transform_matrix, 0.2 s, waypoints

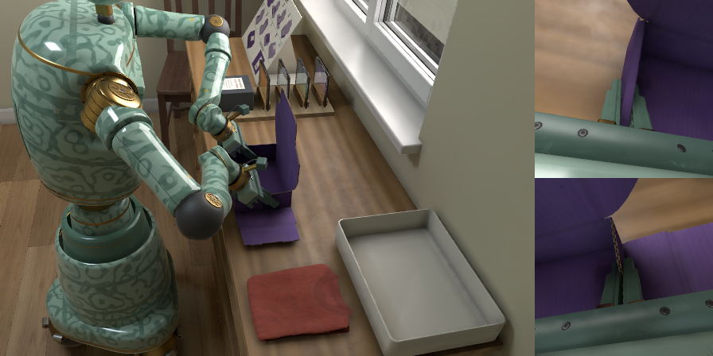R 466 -260 29, 72 -8 -68, -10 -99 0, 2. L 466 -49 28, 67 -6 -74, -9 -100 0, 9. Base. Camera 142 -1186 931, 24 73 -64, 96 -27 4
right matrix: 0.681 -0.103 0.725 0.466 -0.067 -0.995 -0.077 -0.260 0.729 0.004 -0.685 0.029; gripper: 0.002
left matrix: 0.738 -0.092 0.669 0.466 -0.067 -0.996 -0.063 -0.049 0.672 0.002 -0.741 0.028; gripper: 0.009
base: 0.000 0.000 0.000

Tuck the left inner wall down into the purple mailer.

right matrix: 0.701 -0.101 0.706 0.469 -0.068 -0.995 -0.075 -0.260 0.710 0.005 -0.704 0.028; gripper: 0.000
left matrix: 0.737 -0.081 0.672 0.468 -0.061 -0.997 -0.053 -0.049 0.674 -0.002 -0.739 0.028; gripper: 0.008
